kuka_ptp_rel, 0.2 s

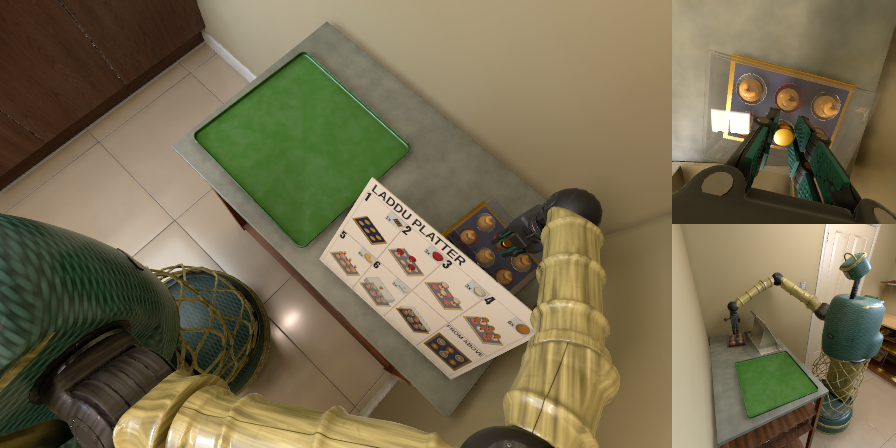R joints 138 49 14 86 127 61 23, 764 -590 98, 1 0 -100, -29 -96 -1, 23. Torso joints 599. Base. Camera 327 -379 930, 25 15 -96, 63 -78 4

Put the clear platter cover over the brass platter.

PTP_REL {A1 -0.23, A2 -0.06, A3 0.06, A4 -0.09, A5 0.02, A6 -0.12, A7 0.00}
GRIP(13.6)
